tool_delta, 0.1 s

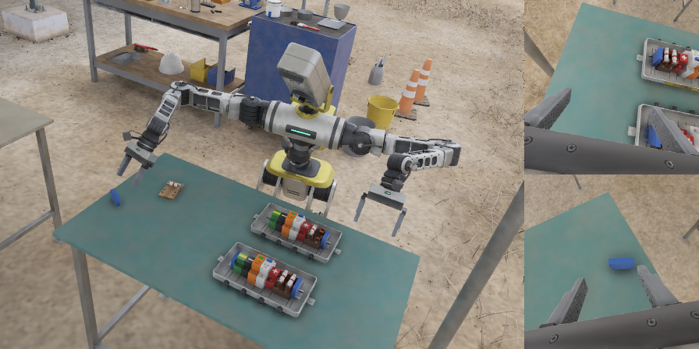R -359 967 1269, -41 77 -49, -77 0 64, 72. L 460 881 1033, -29 77 -57, -89 0 45, 110. Base. Camera 1067, 7 58 81, 99 -12 0

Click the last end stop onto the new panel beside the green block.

R498514524491501511500 L500500500 B500500500
